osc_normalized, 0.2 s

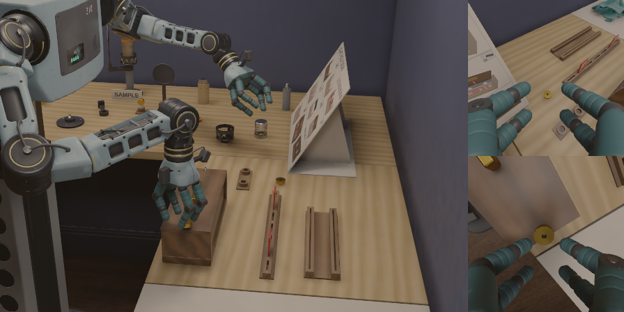R 430 -204 138, 2 -5 -100, 92 -39 4, 30, tips 19 -23 131, 19 23 131, -19 23 131, -19 -23 131. L 471 306 199, 68 -42 -60, -52 -85 0, 34, tips 18 25 131, 19 -25 131, -19 -25 131, -19 25 132. Base. Camera 880 -1380 895, -24 86 -44, 96 28 1

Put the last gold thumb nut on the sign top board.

[0.027, -0.142, 0.165, 0.215, -0.235, -0.168, 0.59, 0.000, 0.008, -0.003, 0.000, -0.016, -0.006, 0.000, -0.018, -0.003, 0.000, 0.015, -0.006, 0.232, -0.147, -0.096, 0.019, 0.045, 0.194, 0.38, 0.000, 0.000, 0.000, 0.000, 0.000, 0.000, 0.000, 0.000, 0.000, 0.000, 0.000, 0.000, 0.000, 0.000, 0.000]
